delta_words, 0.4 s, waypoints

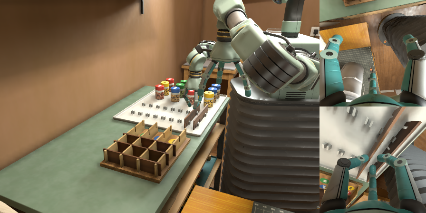R 175 509 1288, -1 100 -1, 91 0 -42, 24, tips 0 -20 147, 18 10 146, -17 10 147. L 200 266 822, 0 100 0, 7 0 100, 142, tips 0 82 147, 71 -41 147, -71 -41 147. Base. Camera 594, 0 37 93, 100 0 0

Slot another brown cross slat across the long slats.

R down 13 tipaway 0 open 1i501500500m500500500 L near 1 B500500500
